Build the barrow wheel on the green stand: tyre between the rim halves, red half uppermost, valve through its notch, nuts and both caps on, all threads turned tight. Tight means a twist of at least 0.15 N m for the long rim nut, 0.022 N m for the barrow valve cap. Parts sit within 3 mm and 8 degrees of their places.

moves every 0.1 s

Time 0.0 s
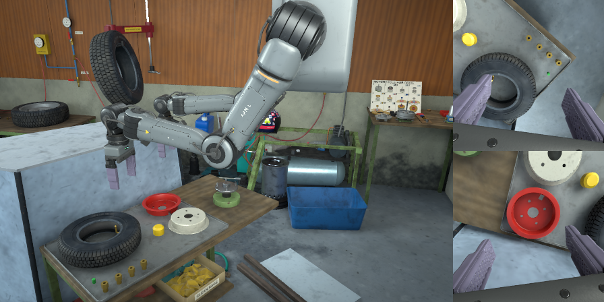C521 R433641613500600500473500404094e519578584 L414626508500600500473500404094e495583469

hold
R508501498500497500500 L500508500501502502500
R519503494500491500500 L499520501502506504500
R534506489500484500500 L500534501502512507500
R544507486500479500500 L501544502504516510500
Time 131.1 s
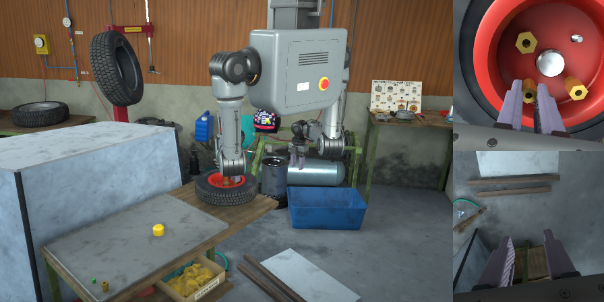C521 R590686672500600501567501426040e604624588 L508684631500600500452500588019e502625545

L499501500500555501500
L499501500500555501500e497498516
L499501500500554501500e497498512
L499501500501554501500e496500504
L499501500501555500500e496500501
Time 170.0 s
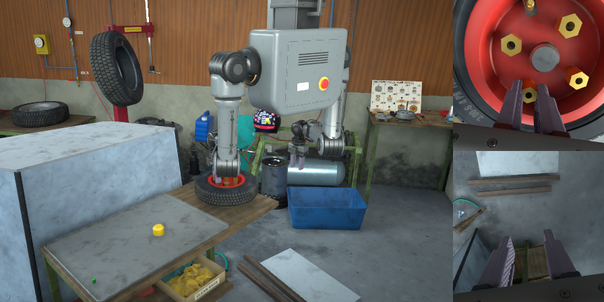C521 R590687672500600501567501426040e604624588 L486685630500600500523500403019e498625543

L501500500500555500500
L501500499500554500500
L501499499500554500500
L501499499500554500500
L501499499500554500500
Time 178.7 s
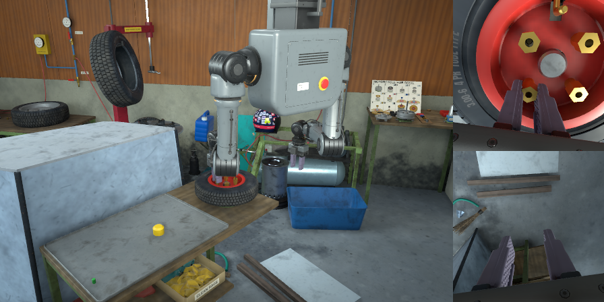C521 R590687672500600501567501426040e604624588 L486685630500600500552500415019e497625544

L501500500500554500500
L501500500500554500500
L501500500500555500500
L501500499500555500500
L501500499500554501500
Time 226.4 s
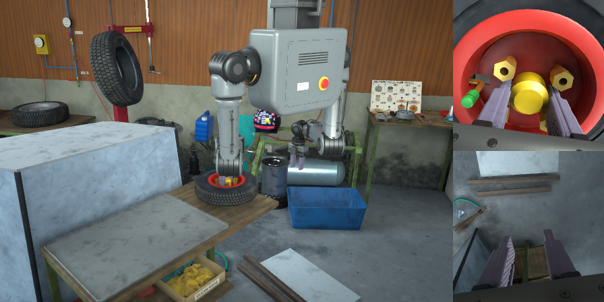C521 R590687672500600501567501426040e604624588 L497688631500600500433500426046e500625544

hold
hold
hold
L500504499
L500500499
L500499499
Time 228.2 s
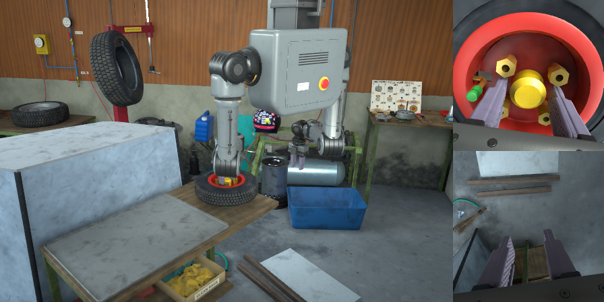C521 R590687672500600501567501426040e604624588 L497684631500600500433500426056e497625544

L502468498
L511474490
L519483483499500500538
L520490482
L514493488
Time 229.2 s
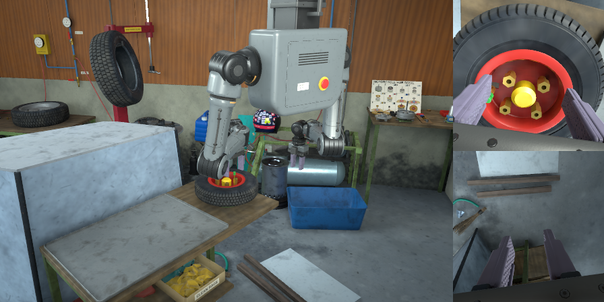C521 R590687672500600501567501426040e604624588 L506671623500600500433499426094e485624540

hold
R500498500 L500498500
R500491500e500492500 L500492500e499491500
R499483500e501483500 L499483500e499482500
R500477501e498478500 L500477500e499478500
R501475500e494479499 L500475500e497479501
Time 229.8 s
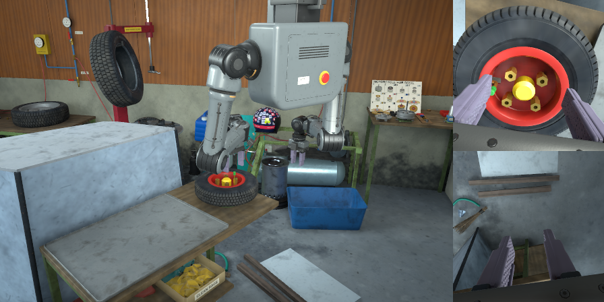C521 R590680672500600501567501426040e603618588 L506664623500600500433499426094e484618540

R500477500e496480500 L500477500e498479501
R500480500e500480501 L500480500e500480500
R501483500e504480501 L500483500e502480499
R500489500e509482501 L500488500e504483498
Re507491501 Le503491499
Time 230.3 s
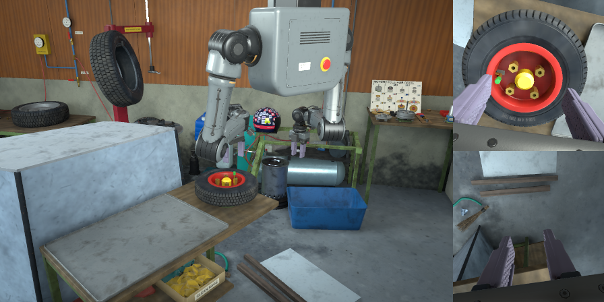C521 R590669672500600501567501426040e604607588 L506654623500600500433499426094e485607540

hold
hold
hold
R500499500
hold
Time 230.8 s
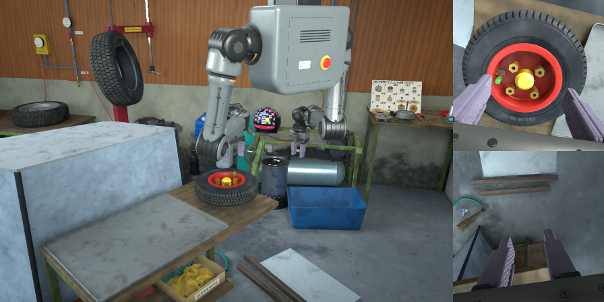C521 R590669672500600501567501426040e604607588 L506653623500600500433499426094e485607540

hold
hold
hold
hold
hold
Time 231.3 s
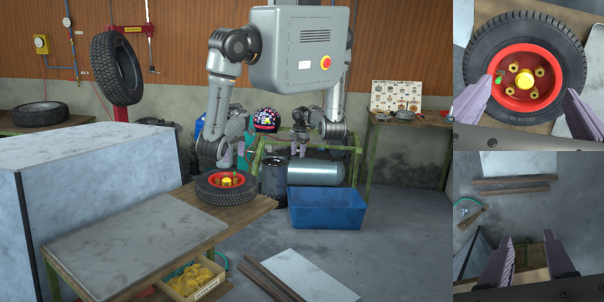C521 R590669672500600501567501426040e604607588 L506653623500600500433499426094e485607540

done
